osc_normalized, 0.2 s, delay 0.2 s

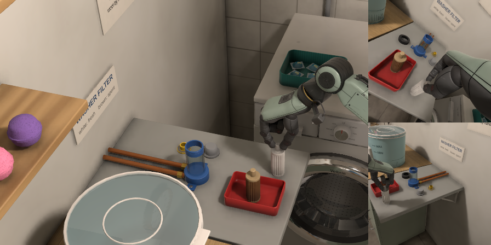R 478 -92 108, 0 0 -100, 100 0 0, 0, tips 19 43 148, 21 71 150, 8 52 83, -13 49 73. Base. Camera 191 1058 1198, 33 -69 -65, -93 -37 -8

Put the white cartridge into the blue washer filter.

[0.013, 0.004, 0.107, 0.000, 0.000, 0.000, 1.00, 0.000, 0.000, 0.000, 0.000, 0.000, 0.000, 0.000, -0.001, -0.015, 0.000, 0.002, -0.011, 0.000, 0.000, 0.000]
